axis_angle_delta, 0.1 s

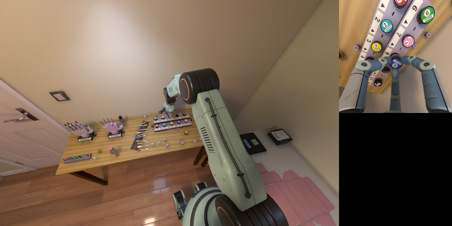R 600 15 788, 13 -1 -99, 99 -7 13, 24, tips 0 -20 146, 19 11 146, -17 9 146. Base. Camera 46 187 1506, 61 -19 -77, -30 -95 0

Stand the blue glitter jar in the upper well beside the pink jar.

position: 0.7 -0.9 -1.0; rotation: -0.07 -0.23 -0.97 2.1; gripper: 1.0; thumb: 0.0 0.5 -0.2; index: -0.7 -0.4 -0.3; middle: 0.7 -0.4 -0.3
base: 0.0 0.0 0.0
